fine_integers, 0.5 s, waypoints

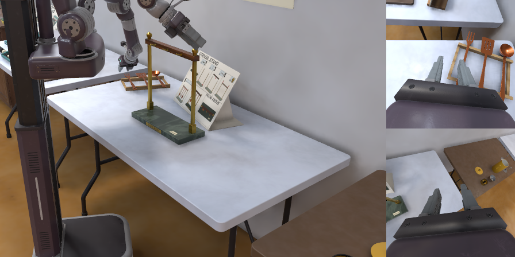R 461 -310 1261, 73 -23 -64, 7 -92 40, 48. L 259 640 887, -23 71 -67, 96 28 -4, 36. Base. Camera 133 -1717 1622, 20 88 -42, 98 -21 3
46114,-30992,126105,25522,3138,10910,4846,25870,64044,88706,-14464,-18934,-6049,3648,0,0,0

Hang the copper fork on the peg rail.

45980,-30748,126215,25561,3201,10855,4846,25779,64220,88598,-14475,-18946,-6034,3648,-7911,11026,-2133
